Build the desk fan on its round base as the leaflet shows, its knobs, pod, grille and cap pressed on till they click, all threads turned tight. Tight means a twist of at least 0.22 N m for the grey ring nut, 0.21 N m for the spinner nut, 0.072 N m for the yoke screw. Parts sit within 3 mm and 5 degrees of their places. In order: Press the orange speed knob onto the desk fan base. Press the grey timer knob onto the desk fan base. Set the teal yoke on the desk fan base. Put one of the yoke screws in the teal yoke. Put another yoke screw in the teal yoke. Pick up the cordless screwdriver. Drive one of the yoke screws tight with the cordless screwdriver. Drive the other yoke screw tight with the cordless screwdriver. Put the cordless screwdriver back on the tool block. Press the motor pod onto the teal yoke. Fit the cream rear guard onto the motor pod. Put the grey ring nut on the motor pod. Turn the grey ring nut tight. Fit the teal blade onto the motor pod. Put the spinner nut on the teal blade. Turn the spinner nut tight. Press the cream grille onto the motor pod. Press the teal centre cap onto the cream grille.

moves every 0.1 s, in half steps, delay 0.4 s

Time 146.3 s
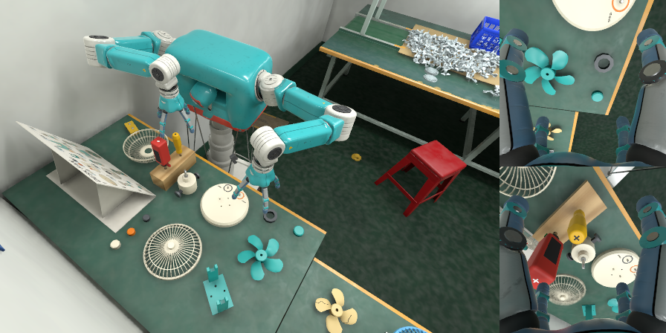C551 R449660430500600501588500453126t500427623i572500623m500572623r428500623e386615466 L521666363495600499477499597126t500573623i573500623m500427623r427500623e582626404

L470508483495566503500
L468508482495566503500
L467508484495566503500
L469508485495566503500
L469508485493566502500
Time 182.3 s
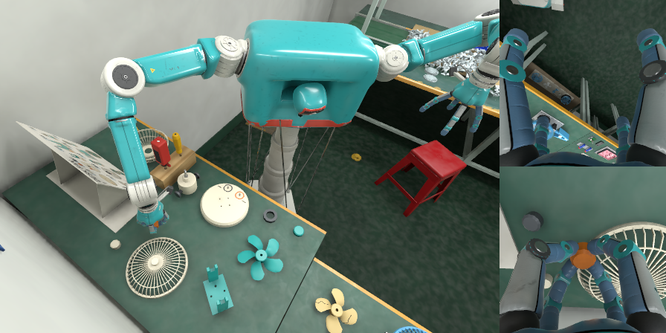C551 R446703352494600501518502402018t500485622i516500622m500516622r485500622e433594395 L665614404500600500554500584126t500573623i573500623m500427623r427500623e702571465

R592494585497516495500e507514492
R593490581498516493500e513518485
R601486569498514493500e527522471
R608482557496514493500
R611488547498514493500
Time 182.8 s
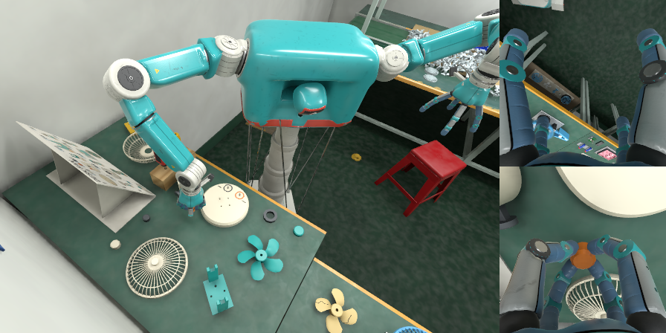C551 R473703372491600502505503400018t500485622i516500622m500516622r485500622e435595392 L665614404500600500554500584126t500573623i573500623m500427623r427500623e702571465

R606500537500512494500
R578520525499510496500
R548534514499508498500e540546476
R521526506
hold
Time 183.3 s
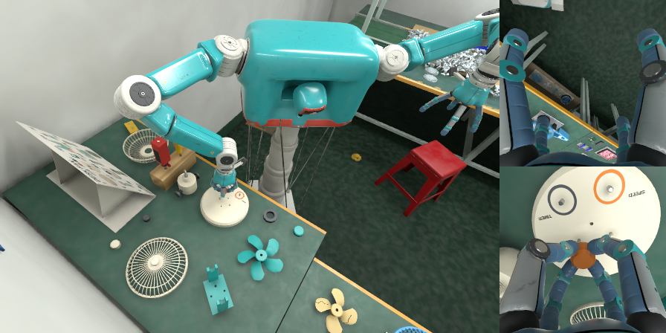C551 R502700389497600501493500400018t500485622i516500622m500516622r485500622e447604382 L665614404500600500554500584126t500573623i573500623m500427623r427500623e702570466

hold
hold
R500512500
R502526499499500498500
R502526501
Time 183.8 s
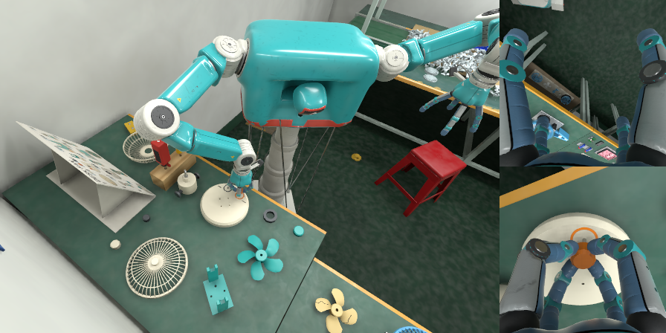C551 R511706391499600500488500401018t500485622i516500622m500516622r485500622e453611379 L665614404500600500554500584126t500573623i573500623m500427623r427500623e702571466

R499518502498500499500
R500508500
R500502500
hold
hold
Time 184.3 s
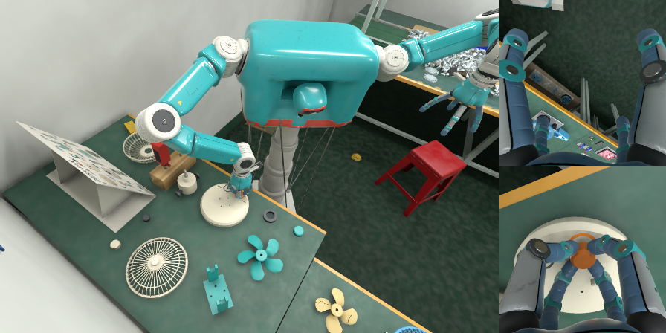C551 R511710391500600500488500401018t500485622i516500622m500516622r485500622e453615379 L665614404500600500554500584126t500573623i573500623m500427623r427500623e702571466

R499504502
R500510500
R498512499
R498516501
R498516499
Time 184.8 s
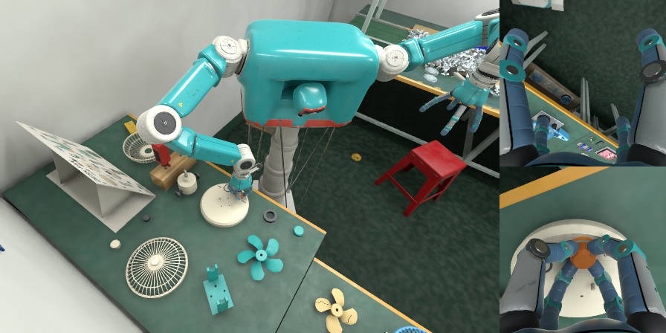C551 R511711391500600499488499401018t500485622i516500622m500516622r485500622e453616379 L665614404500600500554500584126t500573623i573500623m500427623r427500623e702571466

Rt500523485i468500476m500467475r533500475
hold
Ri467500475m500466474
hold
Rt500524484r534500474
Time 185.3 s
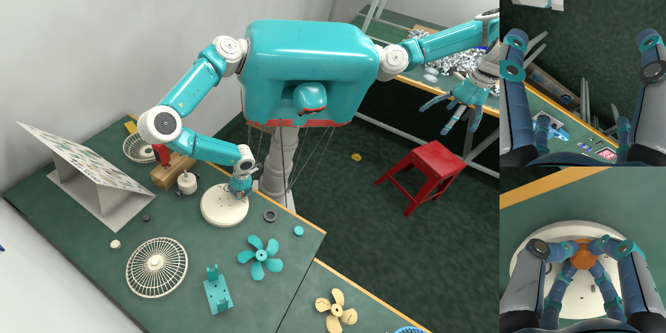C551 R511712391500600499488499401018t500485622i516500622m500516622r485500622e453616379 L665614404500600500554500584126t500573623i573500623m500427623r427500623e702570466

R498514499
R498502499
R498492499
R498490499
hold
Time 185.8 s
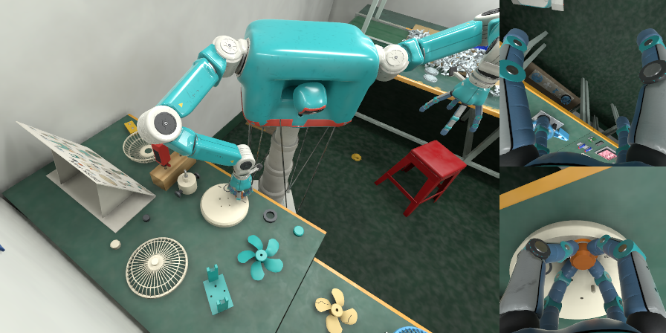C551 R511712391500600499488499401018t500485622i516500622m500516622r485500622e453616379 L665614404500600500554500584126t500573623i573500623m500427623r427500623e702571466

hold
R500494500
R500494500
Rt500523484r533500474
Rt500518490i474500483m500473483r527500483
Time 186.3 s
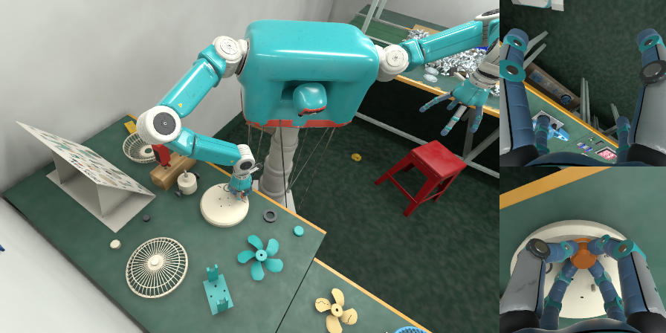C551 R511712391500600499488499401018t500485622i516500622m500516622r485500622e453616379 L665614404500600500554500584126t500573623i573500623m500427623r427500623e702571466

R500496500t500506497i490500496m500490496r510500496
Rt500499500i501500500m500501500r499500500
R499496502t500498500i502500500m500502500r498500500
Rt500497499i503500499m500503499r497500499
Rt500497499i503500499m500503499r497500499
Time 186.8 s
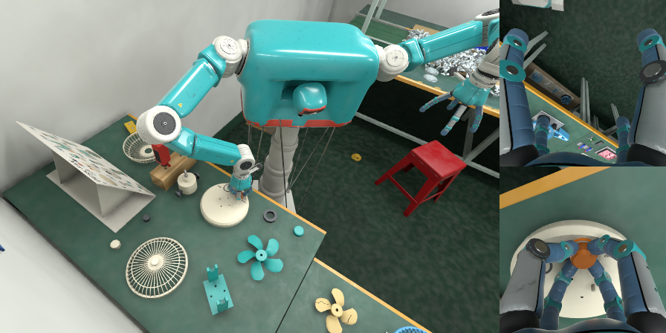C551 R511712391500600499488499401018t500485622i516500622m500516623r484500622e453616379 L665614404500600500554500584126t500573623i573500623m500427623r427500623e702571466

R499494502t500496500i503500500m500504500r496500500
R499478502t500493501i507500501m500508501r492500501e501482496
R496460499t500493501i507500501e497466497
R474448490501498502500t500495501
R447446480501496502500r497500500
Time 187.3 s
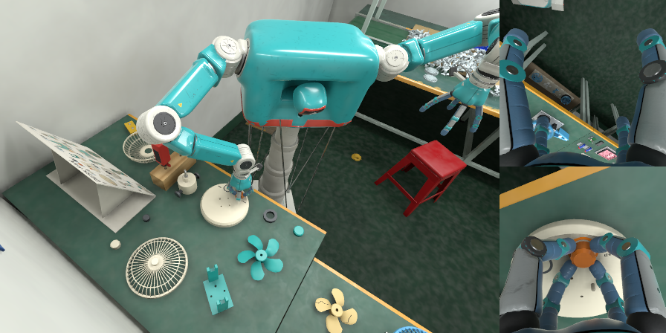C551 R511711391500600499488499401027t500480622i520500622m500520622r481500622e453616379 L665614404500600500554500584126t500573623i573500623m500427623r427500623e702571466

R417470469501494502500m500501500
R394496463503494505500
R385512460505494506500e446466549
R382518461503494505500e455472545
R381516465503494505500e460478544
